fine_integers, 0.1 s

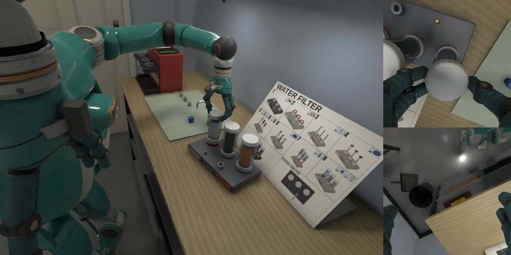R 261 -319 350, 0 0 -100, 0 100 0, 126, tips 0 -75 146, 12 74 147, -12 74 147. L 485 225 168, 0 0 -100, -76 65 0, 46, tips 0 32 146, 12 -32 146, -12 -29 146. Base. Camera 398 -477 571, -1 83 -56, 100 4 5
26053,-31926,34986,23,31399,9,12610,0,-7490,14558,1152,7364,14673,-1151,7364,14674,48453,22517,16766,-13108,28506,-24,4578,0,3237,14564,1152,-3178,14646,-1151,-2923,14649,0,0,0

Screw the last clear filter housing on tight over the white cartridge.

26031,-31949,34975,19,31399,12,12610,0,-7487,14560,1152,7360,14675,-1151,7360,14675,48394,22339,16831,-13167,28480,-70,5043,0,3537,14564,1151,-3478,14646,-1152,-3223,14649,-8,5,1
